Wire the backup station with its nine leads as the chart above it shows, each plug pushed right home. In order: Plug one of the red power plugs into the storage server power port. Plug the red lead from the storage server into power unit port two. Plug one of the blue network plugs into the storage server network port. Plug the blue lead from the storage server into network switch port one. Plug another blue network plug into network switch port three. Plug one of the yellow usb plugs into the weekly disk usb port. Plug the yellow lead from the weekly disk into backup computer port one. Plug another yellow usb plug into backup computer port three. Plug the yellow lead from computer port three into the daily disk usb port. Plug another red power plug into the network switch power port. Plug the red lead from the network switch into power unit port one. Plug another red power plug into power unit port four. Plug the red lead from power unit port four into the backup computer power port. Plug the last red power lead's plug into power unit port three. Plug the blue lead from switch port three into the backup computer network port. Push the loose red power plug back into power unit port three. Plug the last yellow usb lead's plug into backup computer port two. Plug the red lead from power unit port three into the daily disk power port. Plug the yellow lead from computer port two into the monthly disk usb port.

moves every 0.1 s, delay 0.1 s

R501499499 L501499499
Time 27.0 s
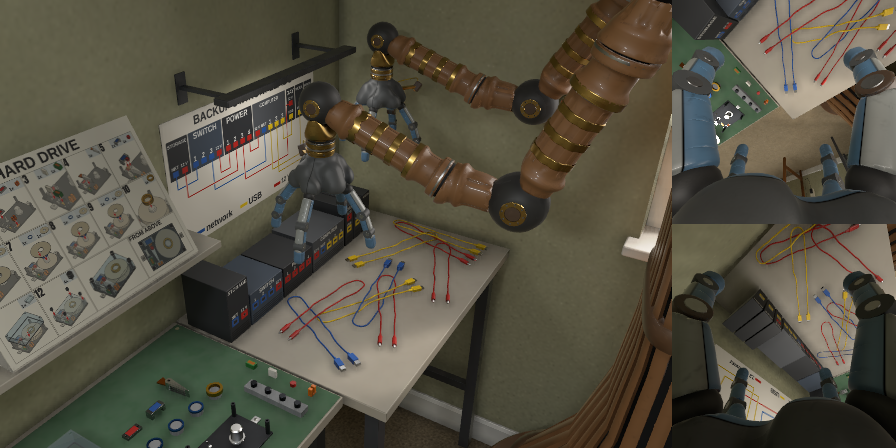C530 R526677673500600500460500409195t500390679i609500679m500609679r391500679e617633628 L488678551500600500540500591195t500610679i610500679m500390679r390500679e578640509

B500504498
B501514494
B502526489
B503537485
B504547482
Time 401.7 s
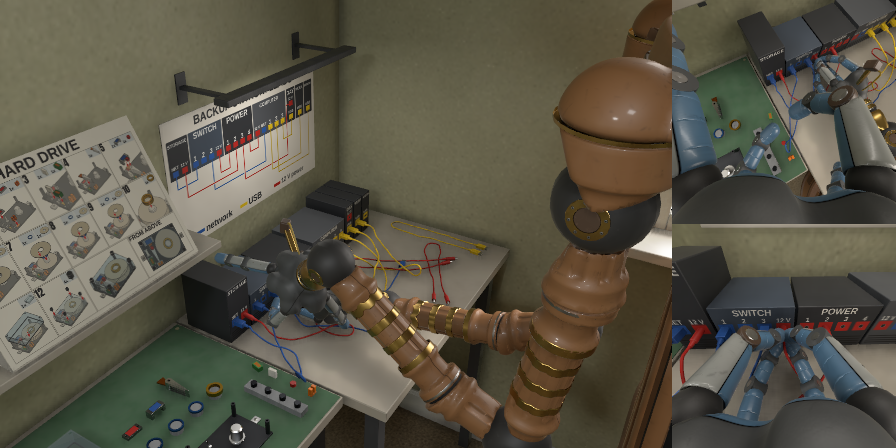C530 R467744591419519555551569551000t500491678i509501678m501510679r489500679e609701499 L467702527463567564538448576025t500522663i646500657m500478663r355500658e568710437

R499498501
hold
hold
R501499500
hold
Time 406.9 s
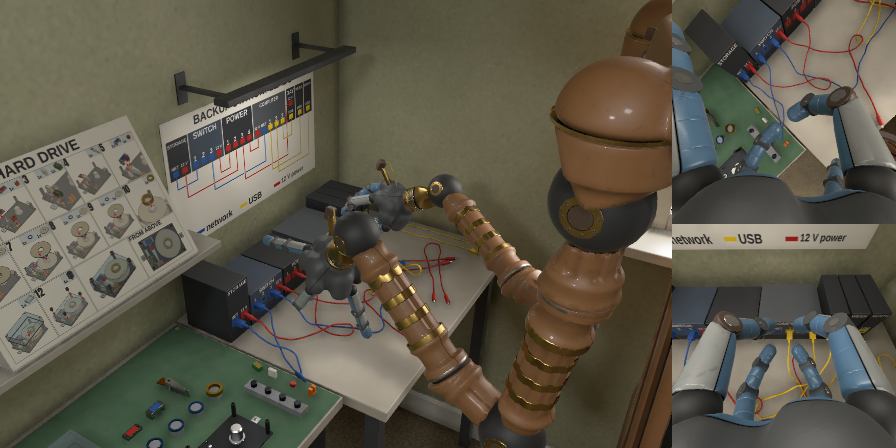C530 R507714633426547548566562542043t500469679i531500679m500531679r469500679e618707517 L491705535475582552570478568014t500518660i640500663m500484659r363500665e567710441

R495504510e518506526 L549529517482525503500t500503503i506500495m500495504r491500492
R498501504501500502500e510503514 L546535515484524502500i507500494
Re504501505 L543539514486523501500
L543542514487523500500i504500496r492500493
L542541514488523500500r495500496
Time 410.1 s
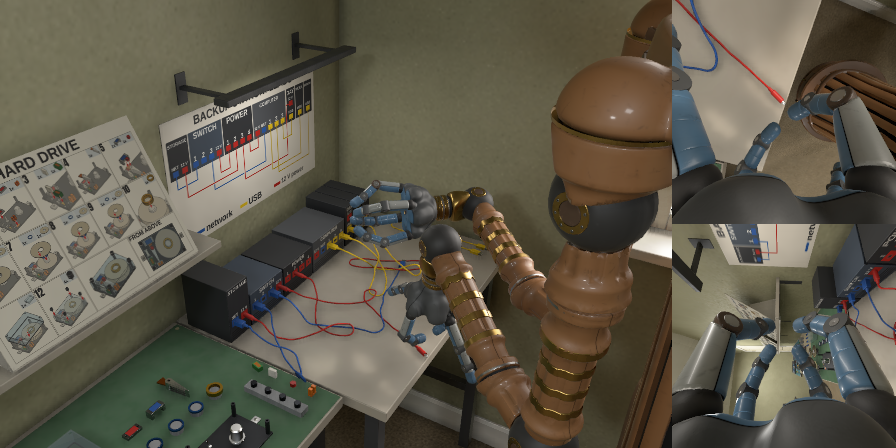C530 R509686581401501483512571431043t500469679i531500679m500531679r469500679e608698494 L548741540501598520586489550022t500521663i646500657m500479663r354500658e578711435

hold
R501499499
L501500499
L500504501499500501500
L499508503497500501500
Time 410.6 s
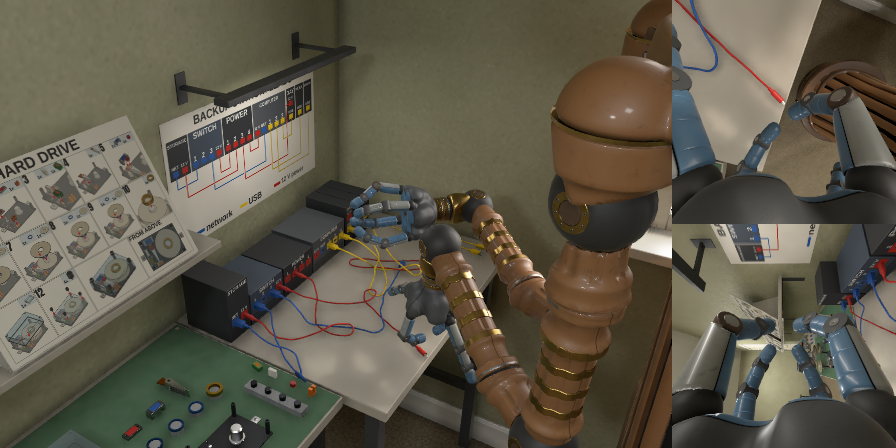C530 R509686581402500483512570430043t500469679i531500679m500531679r469500679e608699494 L547742540501598520586489550022t500521663i646500657m500479663r354500658e578711435

L498514505495500502500
L497520507494500502500
L498523507493500502500
L498523506494500502500
L499520503497501502500
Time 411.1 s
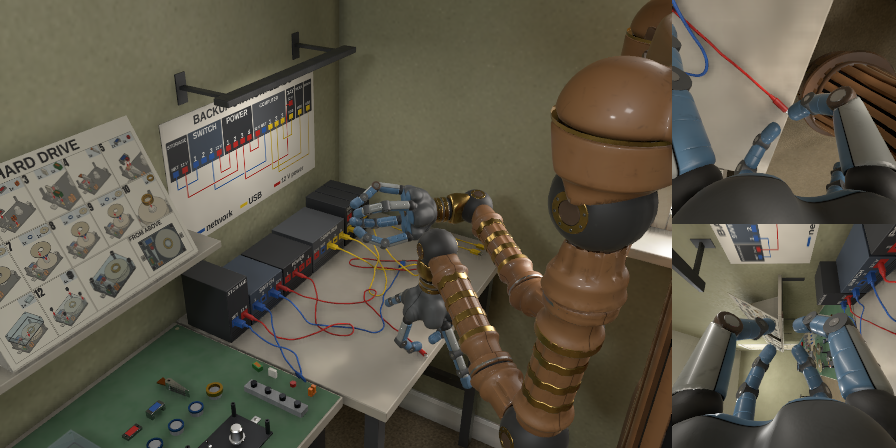C530 R509686581402500483512570430043t500469679i531500679m500531679r469500679e608699494 L546752543498600508586498550022t500521663i646500657m500479663r354500658e575710442

L500515501499501501500
L500510500
L500506500t500497500m500503500
Lt500496501m500504501
hold
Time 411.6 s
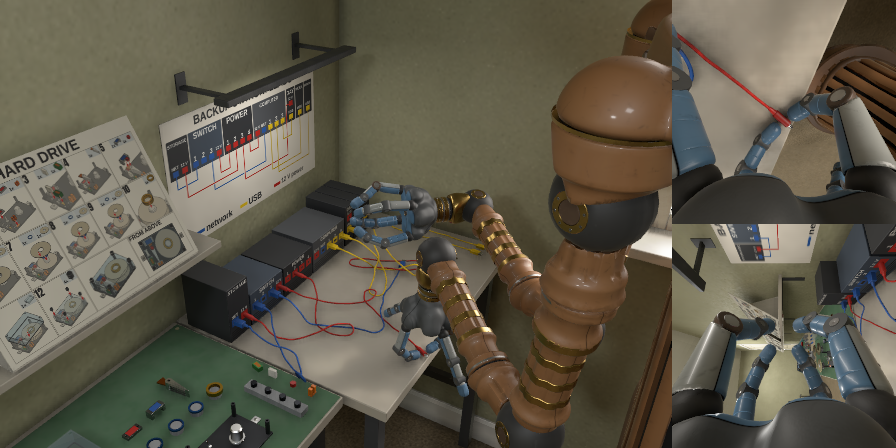C530 R509686581402500483512570430043t500469679i531500679m500531679r469500679e608698494 L545758544497600506587500550017t500518661i646500657m500482661r354500658e575710442

Lt500497502m500503502
Lt500497502m500503502
hold
Lt500498499i497500502m500505497r502500502
Lt500494495i493500506m500511491r506500505
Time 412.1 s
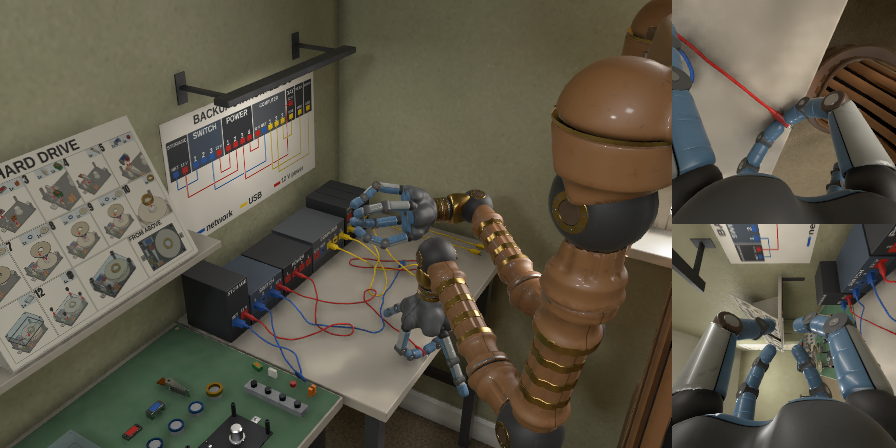C530 R509686581402500483512570430043t500469679i531500679m500531679r469500679e608699494 L545758544497600507587500550006t500513662i646500658m500487661r354500658e575710442

Lt500492493i492500506m500514489r507500506
Lt500494495i492500506m500511491r508500506
Lt500493496i492500506m500512492r508500506
Li492500505r508500506
Li492500505r508500505
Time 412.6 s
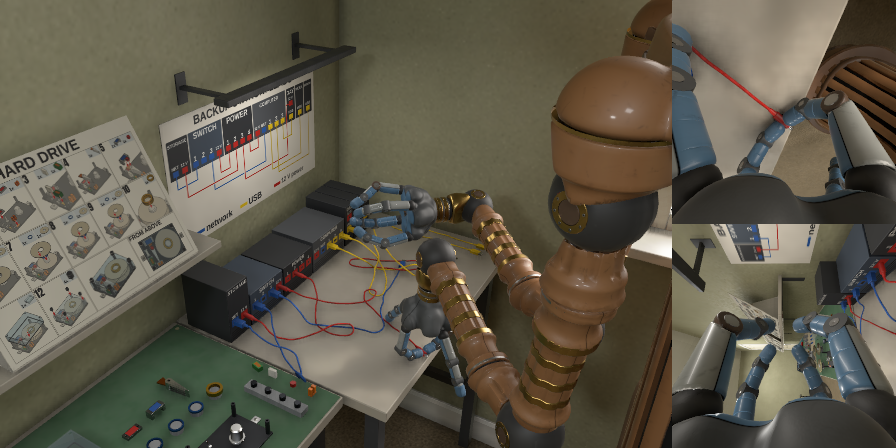C530 R509686581402500483512570430043t500469679i531500679m500531679r469500679e608699494 L545758544497600506587499550003t500512659i635500666m500488659r364500666e575710442

Li492500505r508500505
Li492500505r508500505
Lr508500505
Li492500505r509500505
L500499499
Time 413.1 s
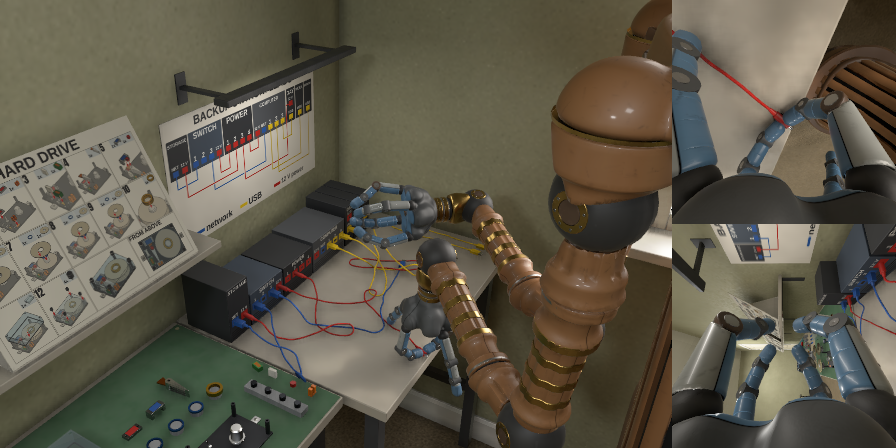C530 R509686581402500483512570430043t500469679i531500679m500531679r469500679e608699494 L545758544497600507587499549003t500512660i630500669m500488660r376500674e575710442

L500495499t500494496i492500505m500511493
L499488500i492500505r503500501
L498481502i491500504m500510493
L496477503500505500500t500494496i492500504m500510493r502500501
L494476503500511500500t500492495i495500502m500512492r501500500
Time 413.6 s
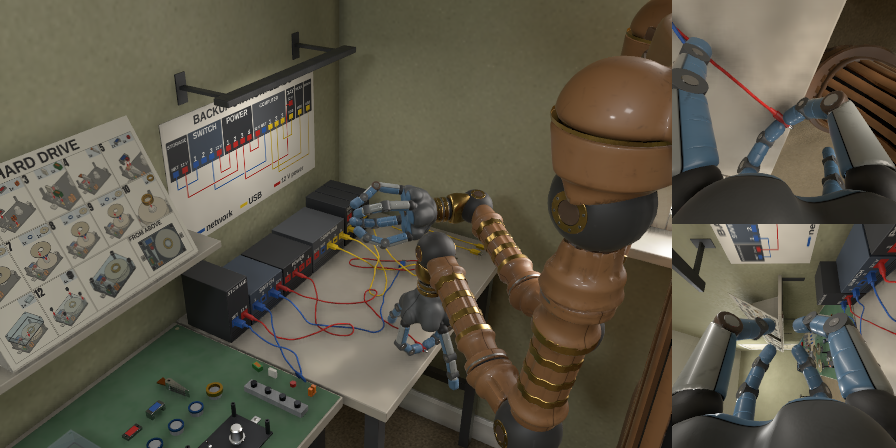C530 R509686581402500483512570430043t500469679i531500679m500531679r469500679e608699494 L544752545497600507587500549003t500512661i619500675m500489660r383500677e573710444

L489479503499519500500t500488491i499500501m500518486
L484483503499528500500i499500500m500519484
L481489503500536502500t500487490
L479494503501540504500m500520484
L479497503502541507500
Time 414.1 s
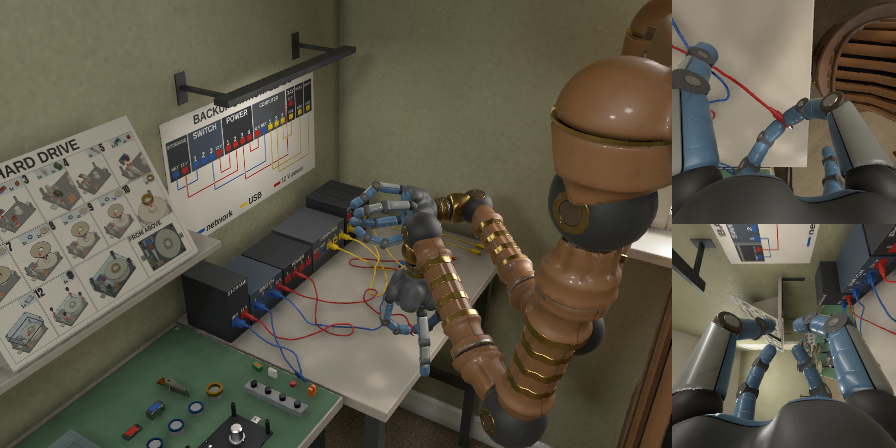C530 R509686581402500483512570430043t500469679i531500679m500531679r469500679e608699494 L536743547498600508600502499002t500511661i616500677m500489661r384500677e568709449

L479498503504540510500r501500500
L480499502508538514500
L481500501512536517500
L482499501516534518500
L481499500518532517500
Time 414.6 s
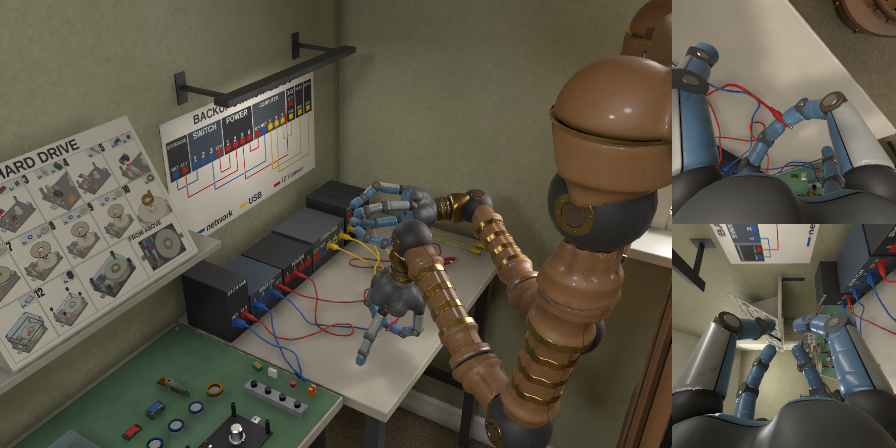C530 R509686581402500483512570430043t500469679i531500679m500531679r469500679e608699494 L524742550486595528569529434002t500511661i616500676m500489661r385500677e575711439

L482498500520530514500
L483497501520528510500e514501471
R500502499 L482496501521525508500
R499507498 L481494502523523507500
R499511496 L478491501524521505500
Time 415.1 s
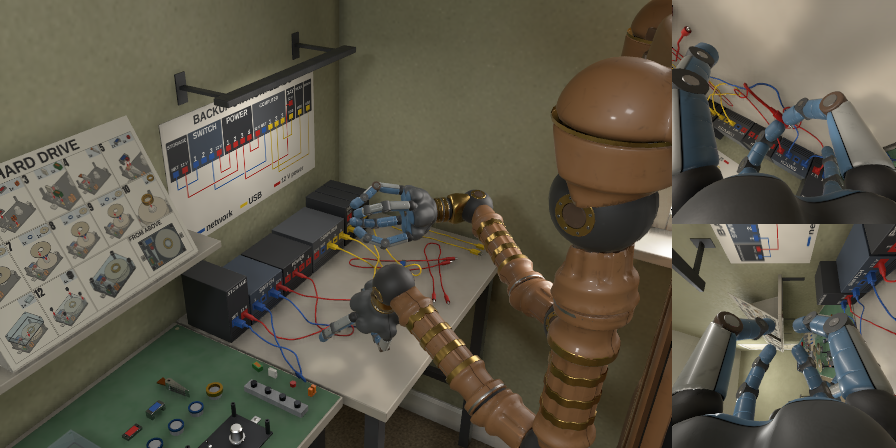C530 R509687581402500483512570430043t500469679i531500679m500531679r469500679e608699494 L514741552494575566519566427002t500511661i616500676m500489661r385500677e582711426

R498517494 L477488503526516504500
R497525492 L474486504529511503500
R496532490e499497492 L471484505530508501500
R493542487e499496492 L466482507531504500500
R492549486e501497494 L461480509530501499500
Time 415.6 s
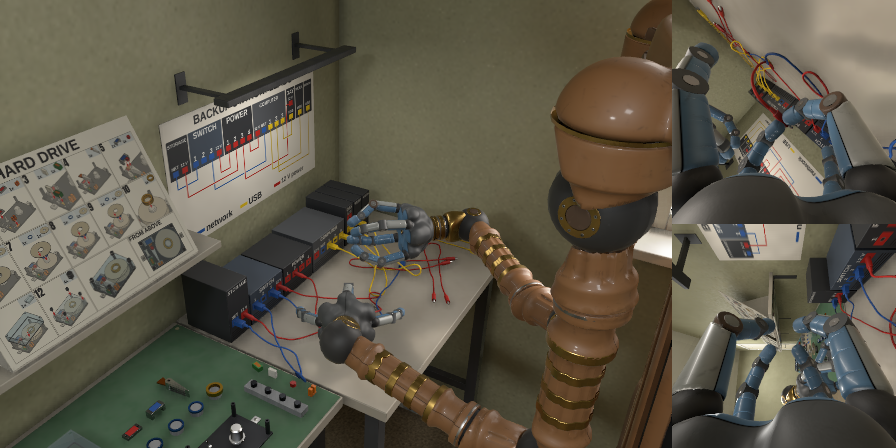C530 R506701577402500483512571430043t500469679i531500679m500531679r469500679e608697490 L500732556510532594499595468002t500511661i616500676m500489661r385500677e576711430

R493546487e501499497 L461483509524499499500
R495538489501500499500e501500500 L466487509516499499500
R497527492 L475492506509499499500
R499517494 L486495504
R500507497 L494498502
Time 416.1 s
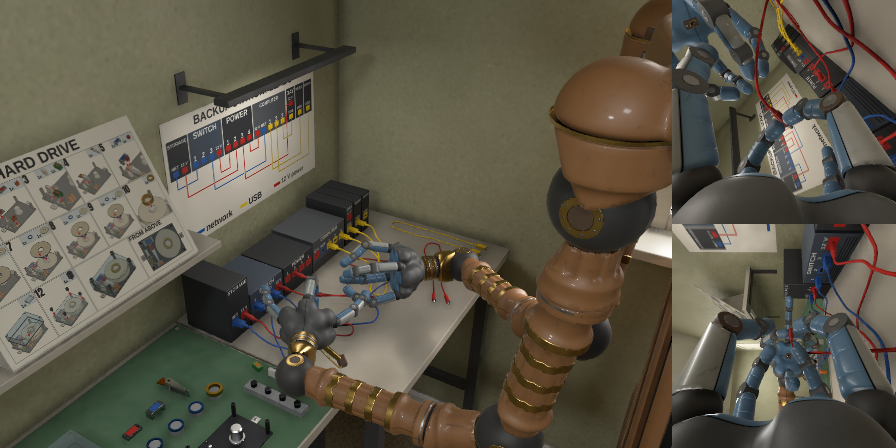C530 R503723571402500483512571431043t500469679i531500679m500531679r469500679e609697489 L481724560510500599500600500002t500511661i616500676m500489661r385500677e564709440

R501501500
hold
hold
R501499500
Li500500501m499520483
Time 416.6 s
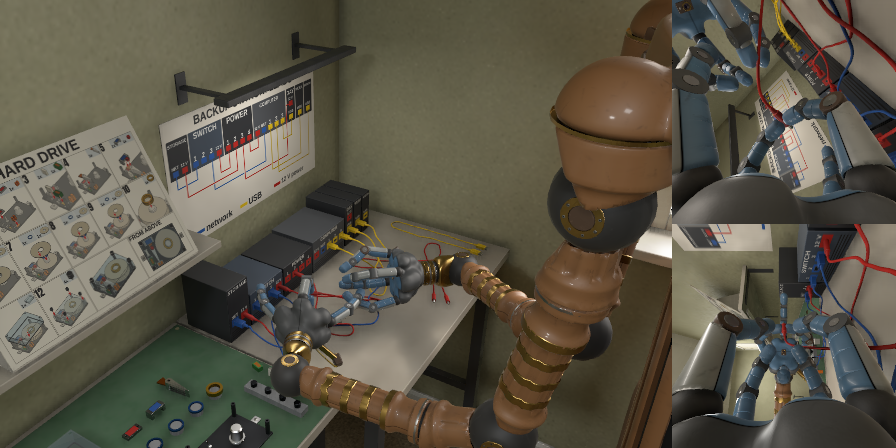C530 R502724570402501483513571431043t500469679i531500679m500531679r469500679e609697489 L480724561510500599500600500002t500511661i616500676m501489661r385500677e564709440

L502499501
R501499501
L502499500
hold
hold
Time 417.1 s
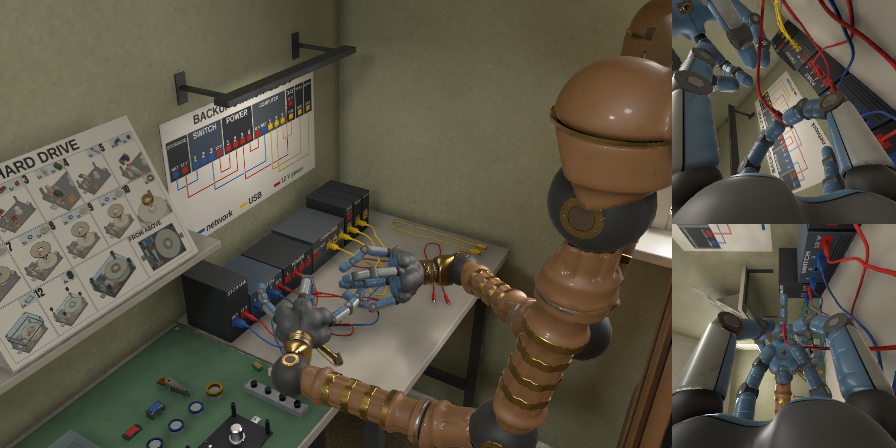C530 R502724571402501483513571431043t500469679i531500679m500531679r469500679e609697489 L481724561510500599500600500002t500511661i616500677m500489661r385500677e564709440

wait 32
Lt500488491m498520482
hold
hold
hold
hold
hold
hold
hold
hold
hold
hold
hold
hold
hold
hold
hold
hold
hold
hold
hold
hold
hold
hold
R499500496t500502500i497500500m500498500r503500500
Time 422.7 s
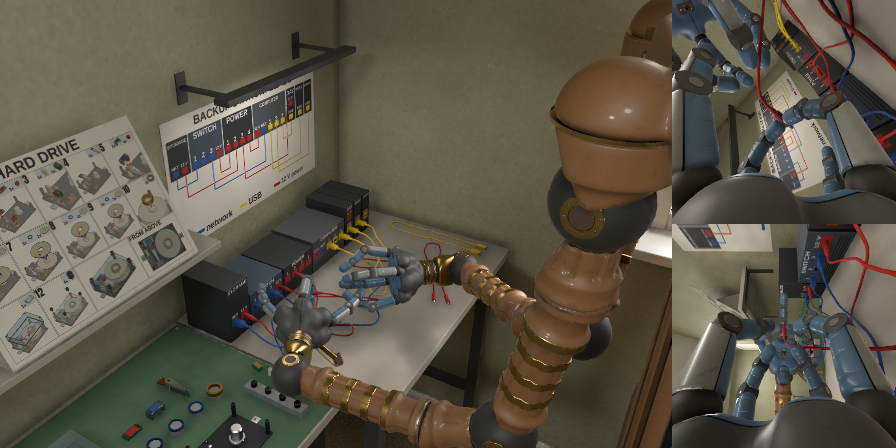C530 R502724571402501483513571431043t500469679i531500679m500531679r469500679e609697489 L481724561510500599500600500002t500511662i616500677m500489661r385500677e564709440

R496500492500500501500t500504500i495500500m500495500r505500500
R491500487499500502500t500504500r505500500
R486500484499500502500t500504500i495500500m500495500r505500500
R482500483t500504500i495500500m500495500r505500500
R480500484500501501500t500504500i495500500m500496500e491494492 Lt500488490m500520481
